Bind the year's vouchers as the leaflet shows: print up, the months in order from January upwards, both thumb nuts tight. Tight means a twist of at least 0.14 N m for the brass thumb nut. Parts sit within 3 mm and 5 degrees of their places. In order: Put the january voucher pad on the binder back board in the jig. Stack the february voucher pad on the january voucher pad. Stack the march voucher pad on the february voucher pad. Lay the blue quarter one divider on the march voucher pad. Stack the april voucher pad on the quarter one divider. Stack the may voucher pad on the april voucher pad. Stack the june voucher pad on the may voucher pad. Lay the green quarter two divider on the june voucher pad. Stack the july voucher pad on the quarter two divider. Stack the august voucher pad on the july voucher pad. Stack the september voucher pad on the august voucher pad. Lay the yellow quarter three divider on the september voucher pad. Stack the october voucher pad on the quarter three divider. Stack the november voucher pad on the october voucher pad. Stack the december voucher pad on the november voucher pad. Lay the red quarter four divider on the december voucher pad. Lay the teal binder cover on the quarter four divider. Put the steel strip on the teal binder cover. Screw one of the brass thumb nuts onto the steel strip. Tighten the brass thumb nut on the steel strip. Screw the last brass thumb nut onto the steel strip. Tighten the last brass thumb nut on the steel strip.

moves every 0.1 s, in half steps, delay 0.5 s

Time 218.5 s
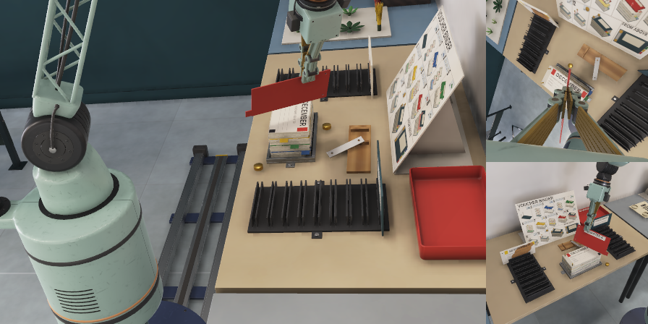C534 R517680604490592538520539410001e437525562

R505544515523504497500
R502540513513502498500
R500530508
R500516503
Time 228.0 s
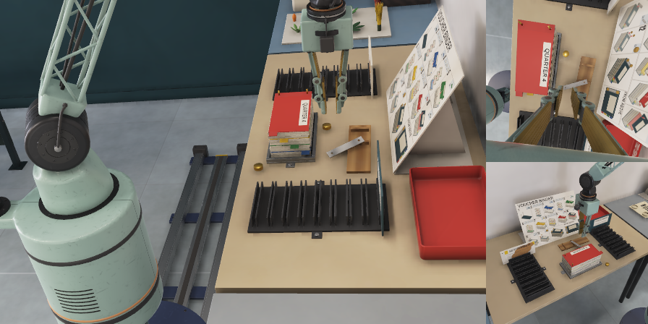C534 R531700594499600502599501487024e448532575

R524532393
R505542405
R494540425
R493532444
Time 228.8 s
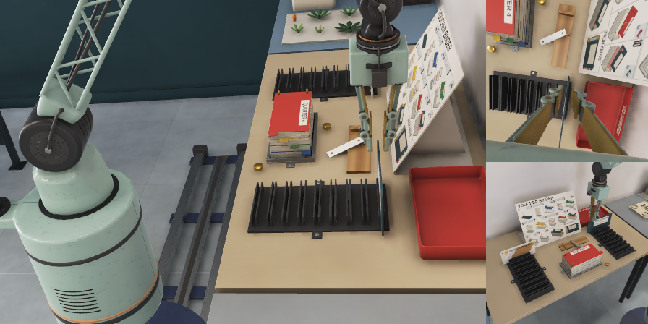C534 R550703551499600502599501486024e463539553

R500500500500500500476
hold
hold
hold
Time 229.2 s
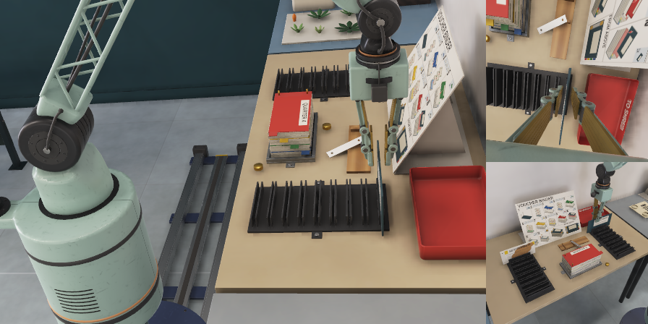C534 R549707545500600501599500486024e464541549

hold
hold
R500496500
R500474503
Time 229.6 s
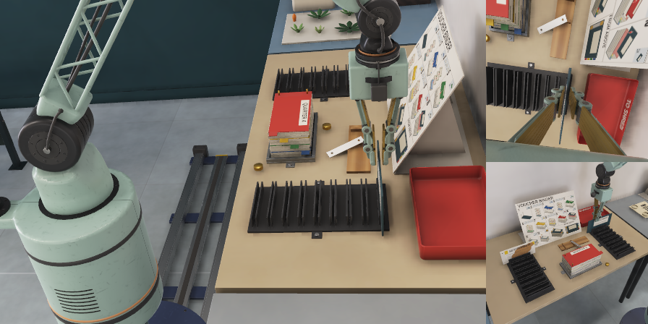C534 R549707545500600500599500486007e464540549

R502446510
R504412528
R507392545
R505386552499502501500
R505396552500504503500
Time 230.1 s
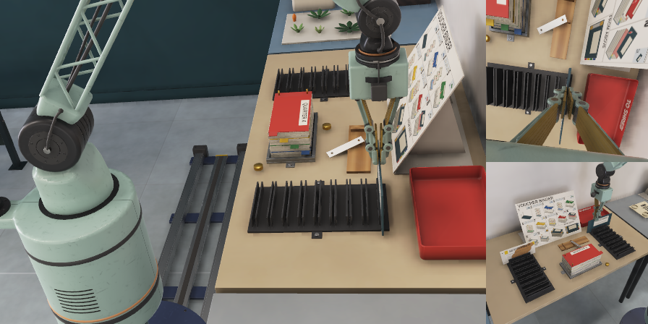C534 R549706545500600500599500486003e464540549

R496430554502516507500
R483468558505530513500
R469496570506550517500
R458504584510564521500
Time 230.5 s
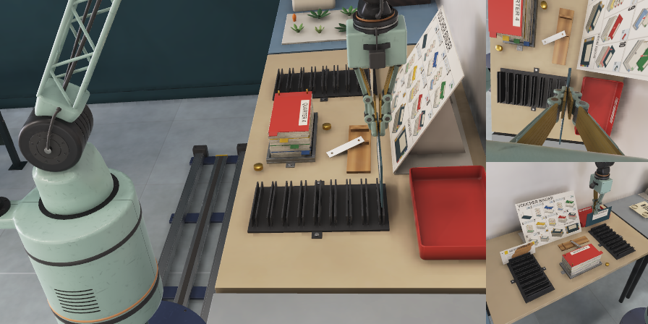C534 R550688552501600500599499486003e455534552

R451508595513572521500
R451510597517574519500
R450510599522576518500
R451510597526576516500
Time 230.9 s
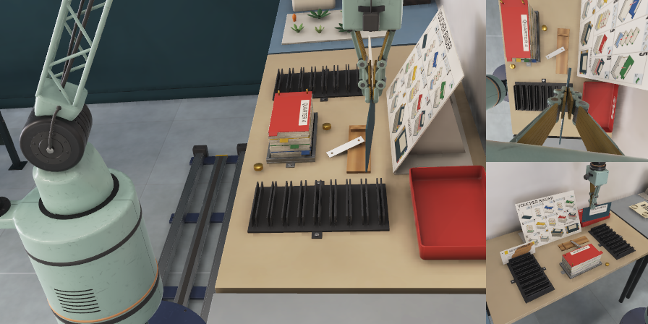C534 R548675563496600501596504471003e449531557

R451508597526576514500
R451506597527576509500
R451506597527574506500
R455508590528570502500
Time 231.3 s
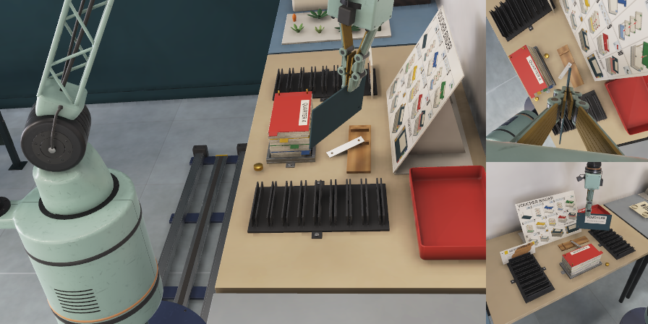C534 R538677582487598513568518429003e450531561

R465516572531554502500
R477526553534536499500
R491540536537518499500
R498546523534508499500
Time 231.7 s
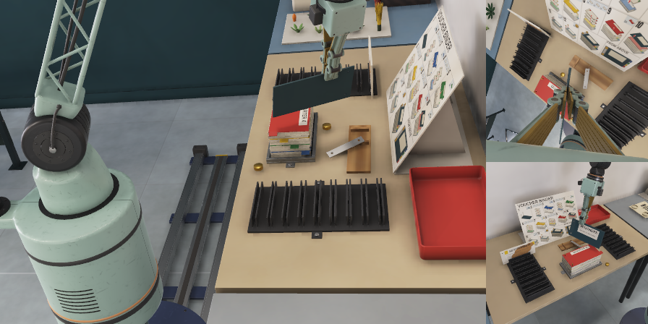C534 R528679602492594534521535409003e443528562

R505548513524502498500
R503542511
R502526507
hold
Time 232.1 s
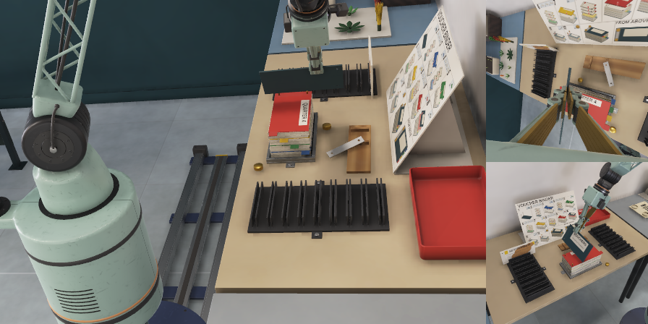C534 R522683617507585553490553416003e435524562

R499500499
hold
hold
hold
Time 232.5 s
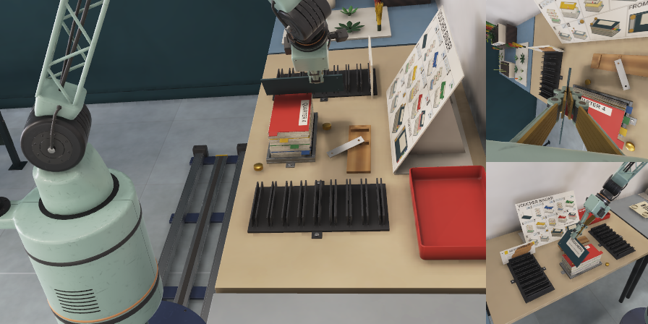C534 R522692620509576564489565424003e447530560

R501500499500500500540
R500500497500500500540
R500500500499500501540
R500502503496500502540
R500510506490500502540
R500518506483500503540
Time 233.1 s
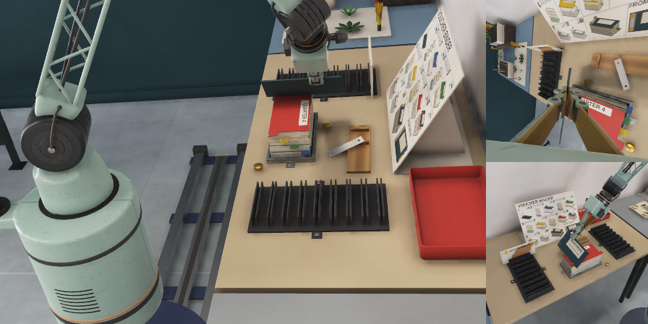C534 R522692620509577563489564424003e448530560

R499530510475500503540
R500540514468500505540
R502546518463500504540
R506550522460500504535
